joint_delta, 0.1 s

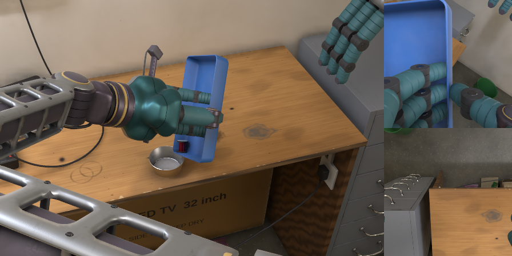R joints 9 43 0 81 -25 55 -85, 773 -343 307, 0 0 -100, 0 100 0, 202, tips 0 -119 232, 37 116 235, 0 116 235, -37 116 235. L joints 51 73 51 90 -12 34 19, 780 65 224, 23 -84 -49, -83 -43 36, 0, tips 0 16 231, 37 -10 234, 0 -10 234, -37 -9 234. Torso joints 216. Camera -50 408 957, 71 -26 -65, -33 -94 3

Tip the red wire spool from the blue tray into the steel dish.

L529532523485513520475500t500482491i500511496m500510496r500509496
